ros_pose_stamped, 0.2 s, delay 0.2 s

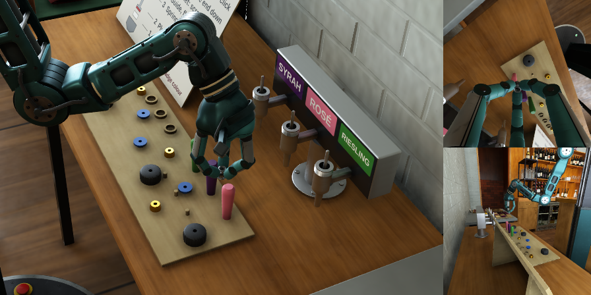R 473 67 176, 0 0 -100, -95 30 0, 9, tips 0 -13 152, 11 7 151, -11 6 152. Base. Camera 709 -799 1010, -20 72 -66, 95 30 4
pose: {position: {x: 0.4727, y: 0.0673, z: 0.1758}, orientation: {x: 0.592, y: -0.806, z: 0.001, w: 0.001}}
gripper: {position: 0.0092}
thumb: {thumb_x: 0.0000, thumb_y: -0.0126, thumb_z: 0.1517}
index: {index_x: 0.0115, index_y: 0.0066, index_z: 0.1511}
middle: {middle_x: -0.0112, middle_y: 0.0064, middle_z: 0.1516}
base: {forward: 0.0000, left: 0.0000, turn_left: 0.000}

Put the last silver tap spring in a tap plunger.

pose: {position: {x: 0.5492, y: 0.1019, z: 0.2230}, orientation: {x: 0.595, y: -0.803, z: -0.002, w: -0.001}}
gripper: {position: 0.0000}
thumb: {thumb_x: 0.0000, thumb_y: -0.0064, thumb_z: 0.1490}
index: {index_x: 0.0032, index_y: 0.0018, index_z: 0.1469}
middle: {middle_x: -0.0028, middle_y: 0.0016, middle_z: 0.1472}
base: {forward: -0.0002, left: 0.0000, turn_left: 0.001}
